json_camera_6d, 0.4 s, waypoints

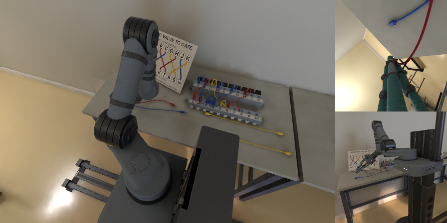R -292 -73 883, -72 6 69, 58 60 56, 17. Base. Camera 795, 0 -57 -82
{"arm": {"position": [-0.292, -0.073, 0.883], "rotation": [0.378, -0.801, 0.464, 0.580, 0.596, 0.556], "gripper": 0.017}, "base": [0.000, 0.000, 0.000]}

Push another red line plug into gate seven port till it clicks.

{"arm": {"position": [-0.231, -0.014, 0.832], "rotation": [0.309, -0.832, 0.461, 0.699, 0.527, 0.483], "gripper": 0.000}, "base": [0.000, 0.000, 0.000]}
